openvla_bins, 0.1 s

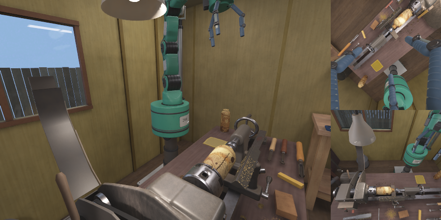R 251 -300 632, 11 99 3, -63 10 -77, 128. Camera 1434, -3 -96 -26

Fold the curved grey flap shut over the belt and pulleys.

128 128 128 128 128 128 255
